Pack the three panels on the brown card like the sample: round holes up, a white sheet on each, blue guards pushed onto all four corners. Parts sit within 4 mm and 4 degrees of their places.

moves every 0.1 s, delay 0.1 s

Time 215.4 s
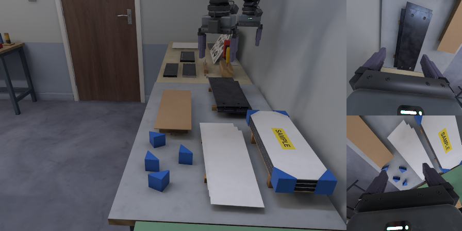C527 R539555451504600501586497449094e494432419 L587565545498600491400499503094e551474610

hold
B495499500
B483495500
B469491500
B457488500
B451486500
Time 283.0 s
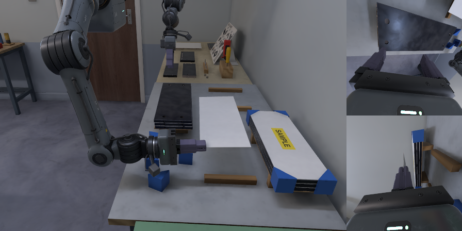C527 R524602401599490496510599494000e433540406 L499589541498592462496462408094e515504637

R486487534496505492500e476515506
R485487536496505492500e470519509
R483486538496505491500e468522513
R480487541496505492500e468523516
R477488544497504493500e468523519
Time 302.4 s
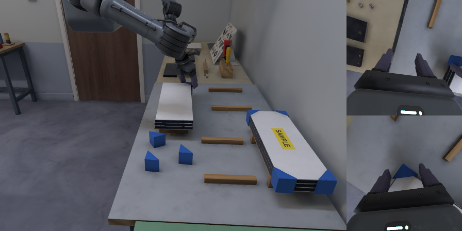C527 R524613552526593524567500426076e504539461 L519602611538593502506499400062e483506677

R495472464498501502500e507451474
R496484452497502504500e498458464
R496489447497501504500
R495490447497501504500
R496490447497501504500
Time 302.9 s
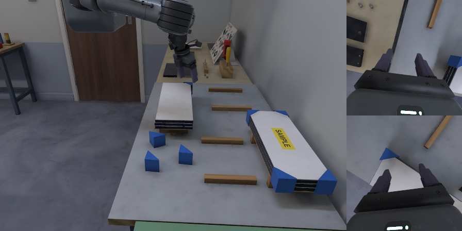C527 R522602531523595520566500425076e503522446 L519602611538593501506499400062e483506677

R497490447497501504500e476476459
R496492447497502504500e474475462
R496494447497502503500e470484465
R496498447497501503500
R496499447497501504503
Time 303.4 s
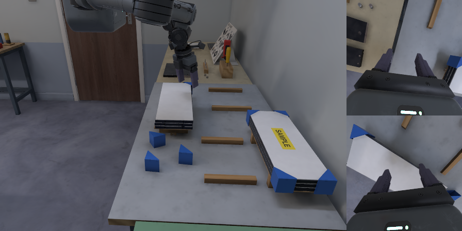C527 R519597502517598514564500423076e488512423 L519602611538593501506499400062e483506677

R496501447497501504500
R497504447497501503500
R496507446497502503500
R496508447497502504500
R496510448497501504500
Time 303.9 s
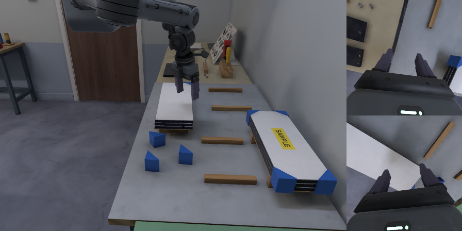C527 R517599469510599508562501421079e465511407 L519602611538593501506499400062e483506677

R497512448497501503500
R496513448497501503500e478497491
R496514448497501503500
R497515449497502503500
R496518451497502503500
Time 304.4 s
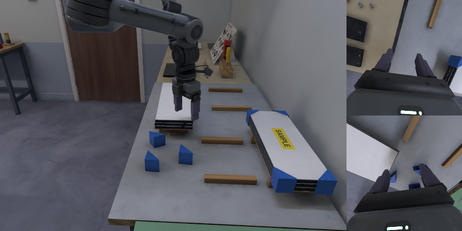C527 R515606440504600503560501420079e453511402 L519602611538593501506499400062e483506677

R497526461497501502500
R498535474498500502500
R499533487499500501500
R500526496
R500514500
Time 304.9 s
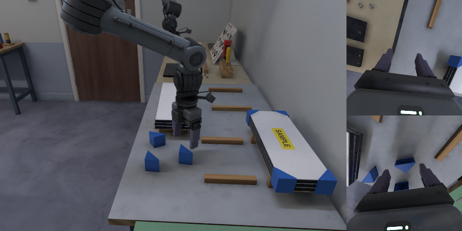C527 R513620425500600500559500419079e453514403 L519602611538593502506499400062e483506677

hold
hold
hold
hold
R500509500
R500519499
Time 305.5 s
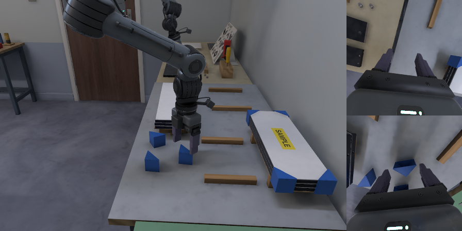C527 R513624424500600500559500419079e455516403 L519602611538593502506499400062e483506677

R500522499
R500519499500501500500
R500511500
R500504500
hold
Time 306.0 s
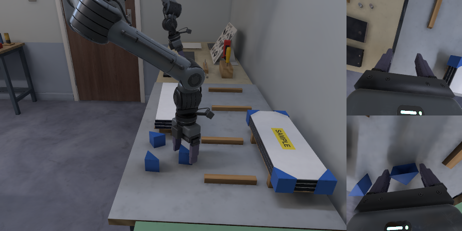C527 R513633424500600500558500419079e457519405 L519602611538593502506499400062e483506677

hold
R500500500500500500460
R500500500500500500460
R500500500500500500460
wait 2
R500499500500500500460
R500499500500500500490
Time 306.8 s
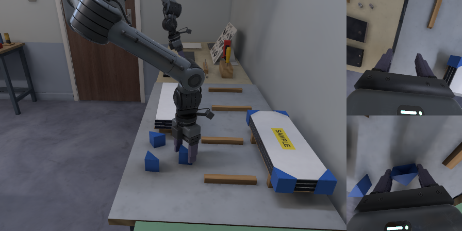C527 R513633424500600500558500419066e457519405 L519602611538593502506499400062e483506677

R500500500500500500490
R500500500500500500490
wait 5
R500489500
R500476500
R500463499
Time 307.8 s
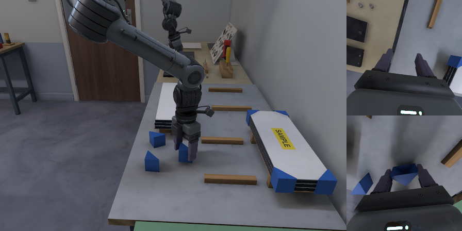C527 R513628424500600500558500419066e455517404 L519602611538593502506499400062e483506677

R500455500e487483494
R499451503e488482495
R498452508500502501500
R495465524500507502500
R492481540500512503500
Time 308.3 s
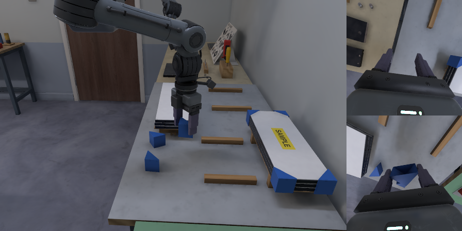C527 R512603429500600500554500416066e450510401 L519602611538593501506499400062e483506677

R490492549500515503500
R489498551501516503500
R488500551501515503500e526498509
R489500551501515504500e531491512
R490499551501516503500e535489516 Le500500500
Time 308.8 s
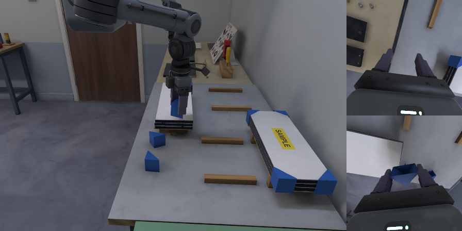C527 R506601457494600502528503404066e463509406 L519602611538593502506499400062e483506677

R489499551500516503500e536489518
R488499551500516503500e536494521
R489500551501516503500e535498523
R489500551501515503500
R490499551501515503500
